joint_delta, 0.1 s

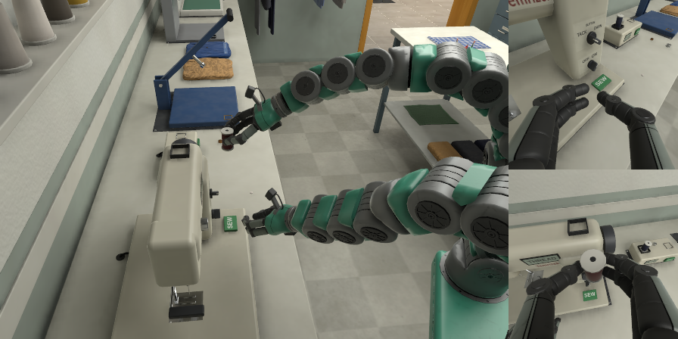R joints -1 4 -1 22 33 10 52, 755 -103 342, 77 28 -58, 34 -94 1, 23, tips 0 -21 145, 12 19 147, -12 20 147. L joints -23 3 4 33 22 -6 63, 649 -12 164, 78 -27 -56, -33 -94 -1, 11, tips 0 14 144, 12 -14 146, -12 -14 146. Camera 391 636 870, 29 -73 -61, -93 -37 1

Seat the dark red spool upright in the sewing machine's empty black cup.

R500502489485507517523485t500512496i500491498m500492498 L485505498496507500504503t500503500i500499501m500499501
